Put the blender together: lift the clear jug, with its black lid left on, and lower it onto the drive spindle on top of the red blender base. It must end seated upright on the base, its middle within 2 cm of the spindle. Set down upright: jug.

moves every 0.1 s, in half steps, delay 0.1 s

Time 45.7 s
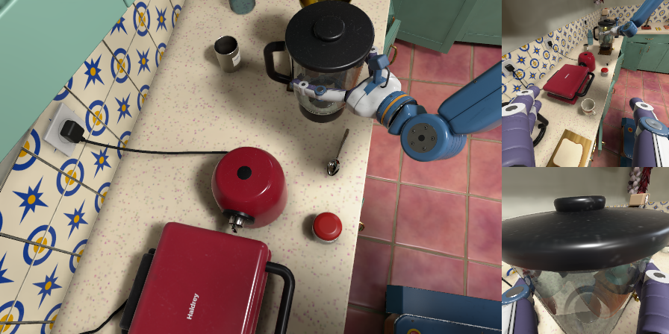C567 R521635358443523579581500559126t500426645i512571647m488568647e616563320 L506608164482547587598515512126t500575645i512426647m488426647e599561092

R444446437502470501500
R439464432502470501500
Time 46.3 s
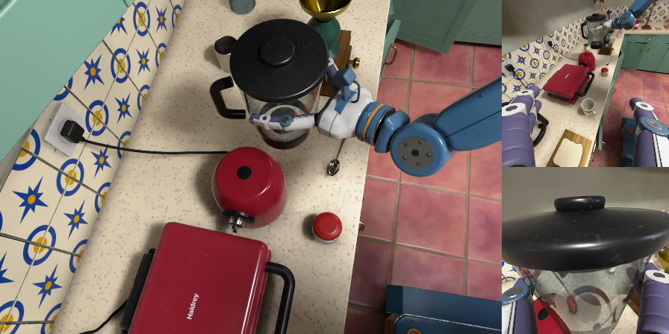C567 R501624339424523561562500578126t500426645i512570647m488568647e607552302 L506608164482547587598515512126t500575645i512426647m488426647e599561092

R438498431502484501500
R447498439501490503500
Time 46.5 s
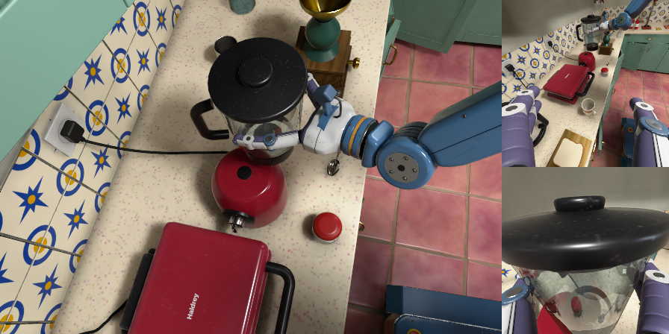C567 R492625329418523552554500584126t500426645i512570647m488568647e601551294 L506608164482547587598515512126t500575645i512426647m488426647e599561092

R457500449
R475506468
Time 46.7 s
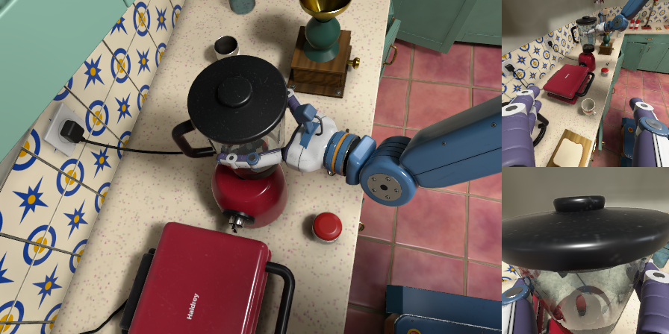C567 R485626322416523549550500586126t500426645i512570647m488567647e595552286 L506608164482547587598515512126t500575645i512426647m488426647e599561092

R489512483
R501506494
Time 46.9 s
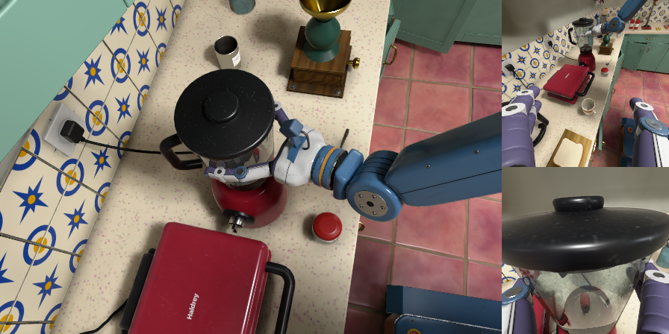C567 R481627318416522549550500587126t500426645i512570647m488567647e591553281 L506608164482547587598515512126t500575645i512426647m488426647e599561092

hold
hold
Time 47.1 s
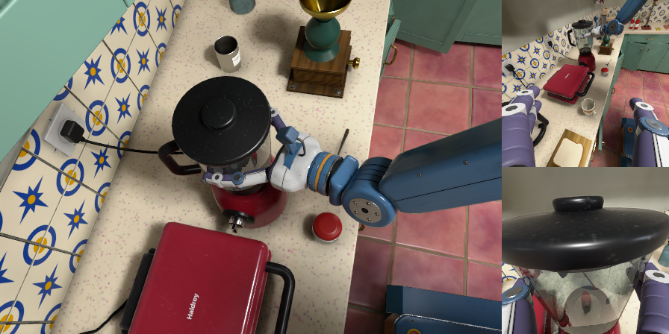C567 R480629317416523549550500587126t500426645i512570647m488567647e589554280 L506608164482547587598515512126t500575645i512426647m488426647e599561092

hold
hold
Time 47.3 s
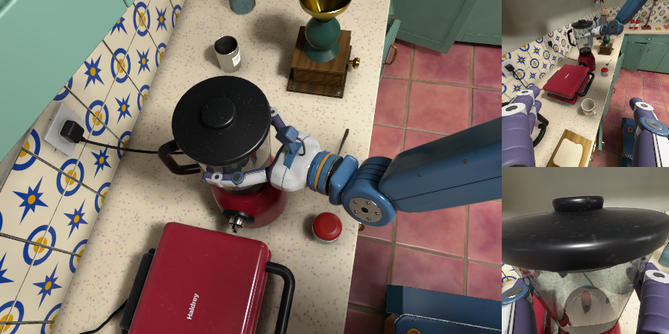C567 R480628318415523549550500587126t500426645i512570647m488567647e589554280 L506608164482547587598515512126t500575645i512426647m488426647e599561092

R507494499
R508494502
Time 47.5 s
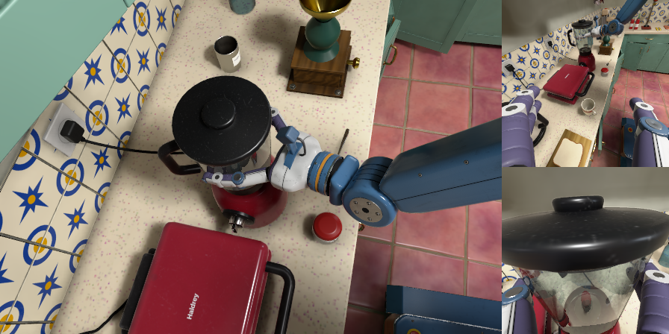C567 R480628317415522548550500587126t500426645i512570647m488567647e589554280 L506608164482547587598515512126t500575645i512426647m488426647e599561092

R508494502
hold
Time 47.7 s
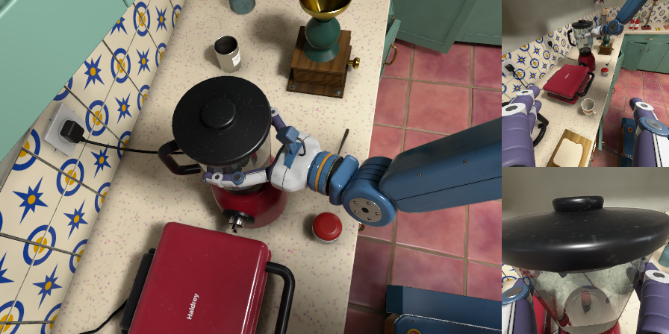C567 R480629317415522548550500587126t500426645i512570647m488567647e589554280 L506608164482547587598515512126t500575645i512426647m488426647e599561092

hold
hold
R507498499
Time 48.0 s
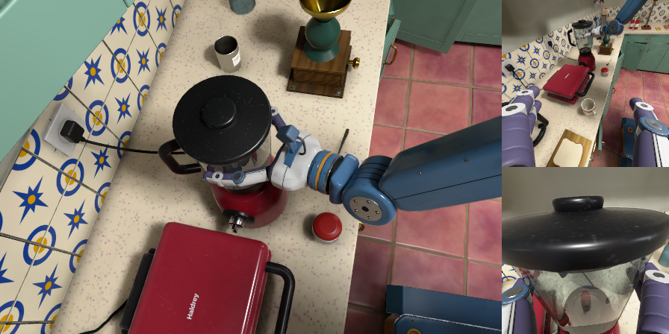C567 R480629318415522548550500587126t500426645i512570647m488567647e589554280 L506608164482547587598515512126t500575645i512426647m488426647e599561092

R507502499
R507504499t500533507m500462503
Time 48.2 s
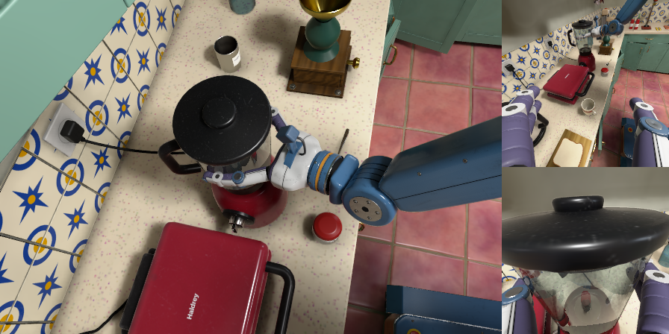C567 R480629318415522548550500587126t500426645i512570647m488567647e589555280 L506608164482547587598515512126t500575645i512426647m488426647e599561092

R508504498
R508504498
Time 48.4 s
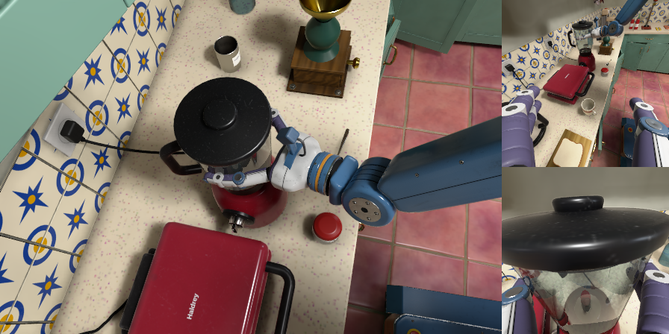C567 R480630318415522549550500587126t500426645i512570647m488567647e589555281 L506608164482547587598515512126t500575645i512426647m488426647e599561092

R508504498
R507504499
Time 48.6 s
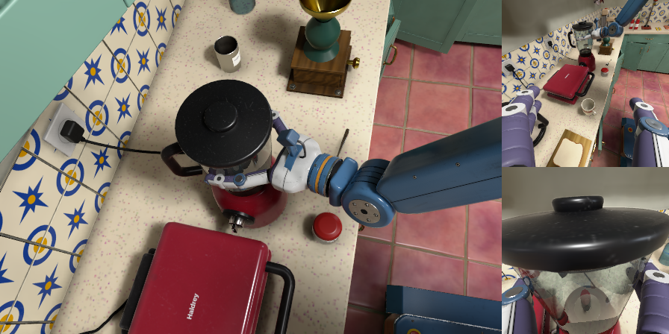C567 R480631318415522549550500587126t500425645i512570647m488567647e588556281 L506608164482547587598515512126t500575645i512426647m488426647e599561092

R507508499
R506494497
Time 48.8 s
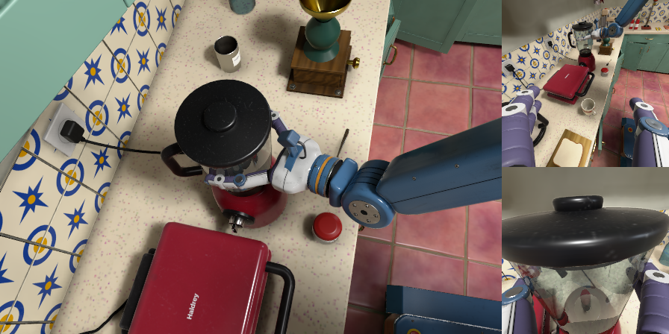C567 R480632318415522549550500587126t500425645i512570647m488567647e588556281 L507608164482547587598515512126t500575645i512426647m488426647e599561092

R505494498
hold
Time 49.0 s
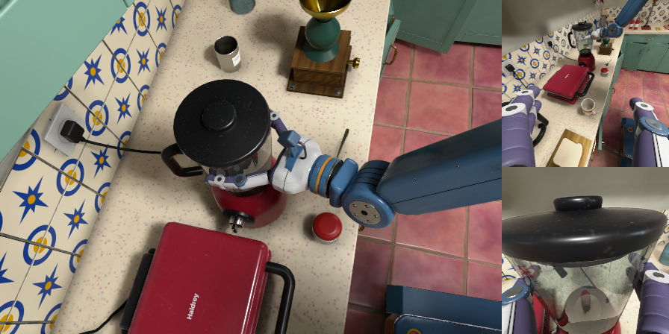C567 R480632318416522549550500587126t500425645i512570647m488567647e588556281 L507608164482547587598515512126t500575645i512426647m488426647e599561092

hold
R507494499
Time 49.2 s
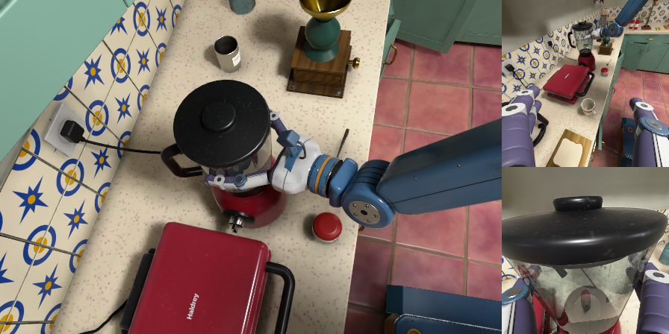C567 R480632318415523548550500587126t500425645i512570647m488567647e588556280 L506608164482547587598515512126t500575645i512426647m488426647e599561092

hold
R506498501500500500500t500523506i500482505m500473504
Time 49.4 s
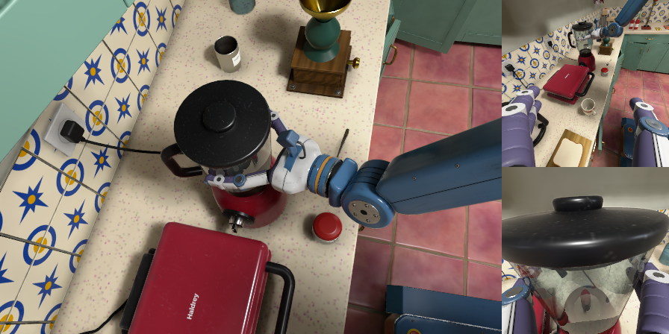C567 R480632318415523548550500587126t500425645i512570647m488567647e588556280 L506608164482547587598515512126t500575645i512426647m488426647e599561092

Rt500506502i500495502m500492502
Rt500499500i500501500m500501500
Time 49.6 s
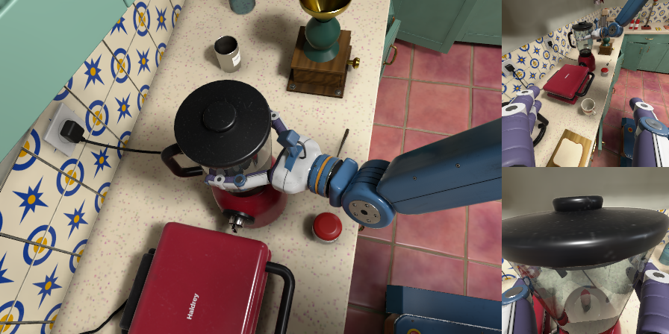C567 R480632318416523548550500587126t500425645i512570647m488567647e588556281 L506608164482547587598515512126t500575645i512426647m488426647e599561092

R507500499t500497499i500503499m500504500
Rt500496498i500505498m500507499
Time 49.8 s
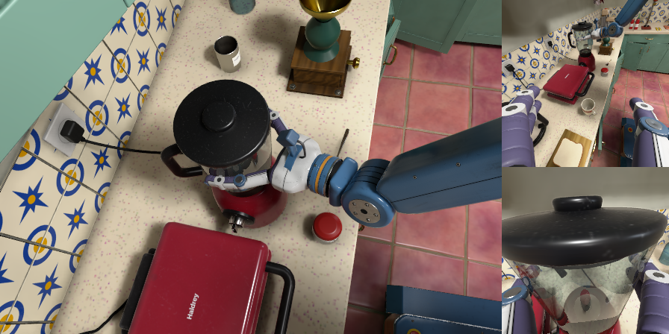C567 R480632318416523548550500587126t500423644i512571647m488568647e588556281 L507608164482547587598515512126t500575645i512426647m488426647e599561092

R508500498t500485489i500519488m500521489
R512498495t500481486i500522486m500521488
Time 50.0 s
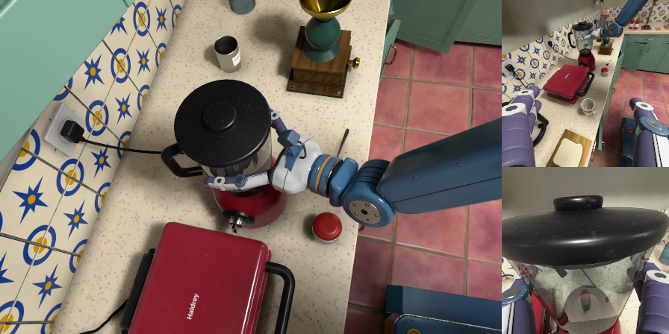C567 R480632318416523548550500587126t500421643i512574646m488572647e588556281 L507608164482547587598515512126t500575645i512426647m488426647e599561092

R518496492t500488492i500515490m500515490
R527494488t500497498i500506496m500507495
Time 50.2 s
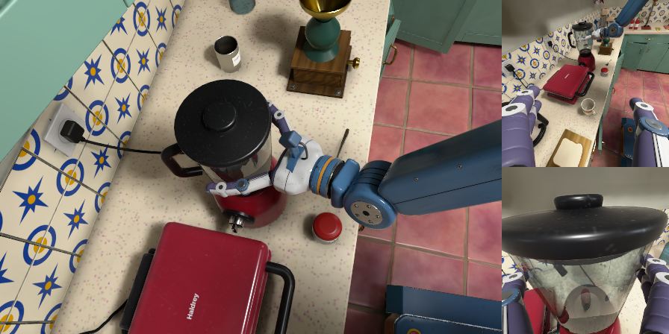C567 R481632317415523548550500587126t500410635i512587638m488585640e588556280 L507608164482547587598515512126t500575645i512426647m488426647e599561092

R544492479
R559492469
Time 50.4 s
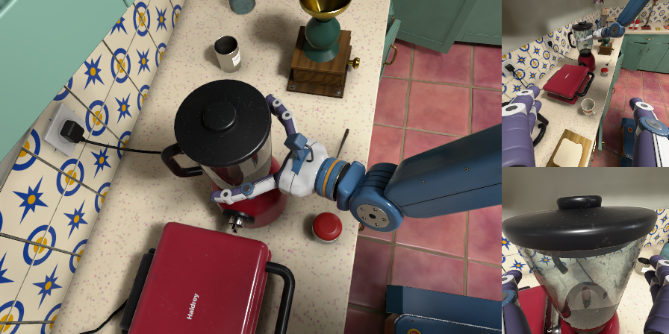C567 R483632316415523548550500587126t500405632i512593634m488591635e589554280 L507608164482547587598515512126t500575645i512426647m488426647e599561092

R566488463
R562486466i500499500
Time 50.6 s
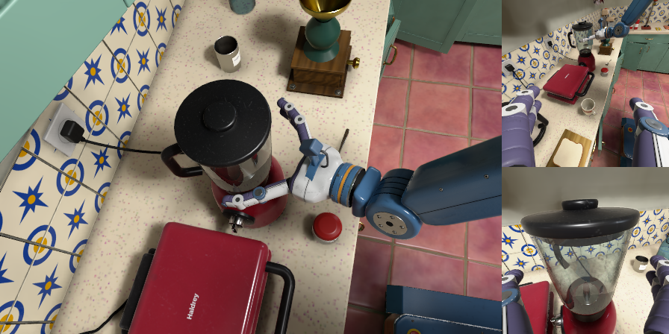C567 R489631313415523548550500587126t500406633i512593634m488592635e592551277 L507608164482547587598515512126t500575645i512426647m488426647e599561092

R550490475
R535492483
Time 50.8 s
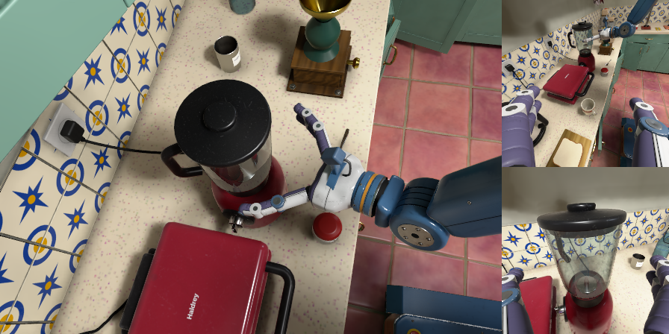C567 R496630309415523548550500587126t500406633i512593634m488592635e595548274 L507608164482547587598515512126t500575645i512426647m488426647e599561092

R518496492
hold
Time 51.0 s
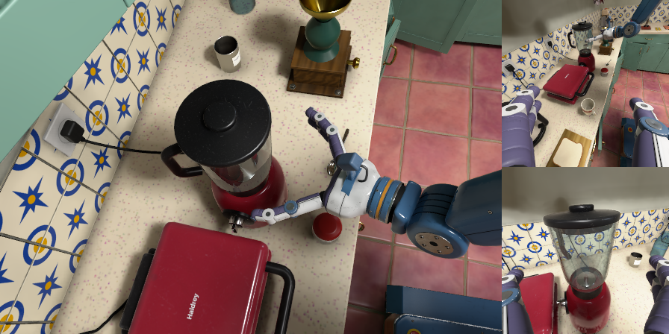C567 R500629307415523548550500587126t500406633i512592635m488592635e597546271 L507608164482547587598515512126t500575645i512426647m488426647e599561092

hold
hold
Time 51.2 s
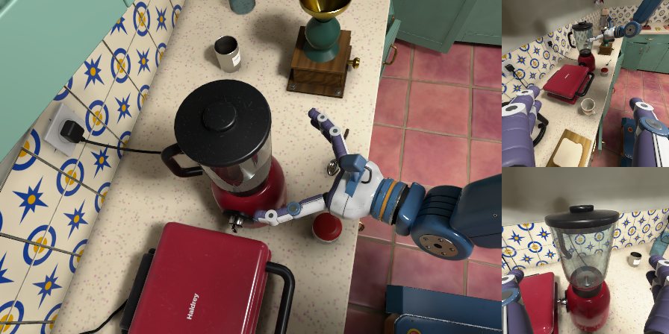C567 R500629307415523548550500587126t500406633i512592635m488592635e597546271 L507608164482547587598515512126t500575645i512426647m488426647e599561092

hold
hold
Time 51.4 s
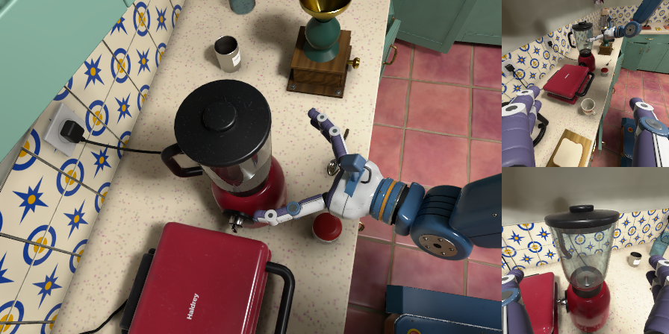C567 R500629307415523548550500587126t500406633i512592635m488592635e597546271 L507608164482547587598515512126t500575645i512426647m488426647e599561092

R503498499
hold
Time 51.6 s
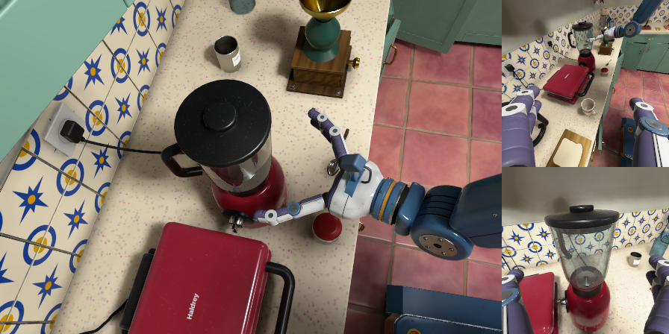C567 R500629307415523548550500587126t500406633i512592635m488592635e597546271 L507608164482547587598515512126t500575645i512426647m488426647e599561092

hold
R503498499
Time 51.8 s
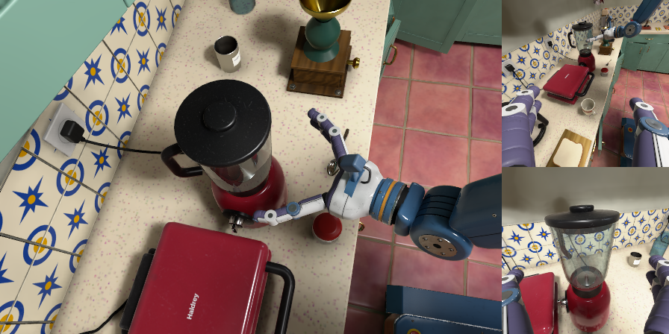C567 R500629307415523548550500587126t500406633i512592635m488592635e597546271 L507608164482547587598515512126t500575645i512426647m488426647e599561092

hold
hold
hold
hold
hold
R504498500
done
